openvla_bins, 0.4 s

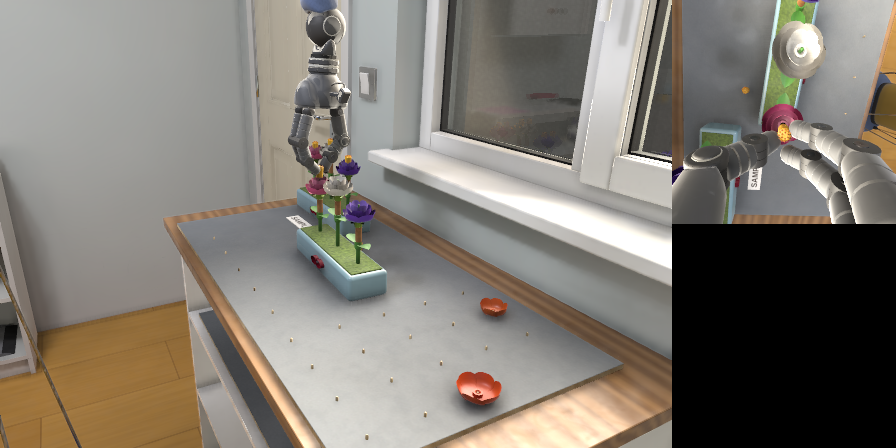R -37 -125 1084, -7 96 29, -85 10 -52, 4, tips 0 -15 176, 15 15 178, -15 7 176. Base. Camera 469, 0 -94 -35

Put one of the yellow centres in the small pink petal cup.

128 133 130 127 127 129 0 128 128 128 128 128 128 128 128 128 128 128 128
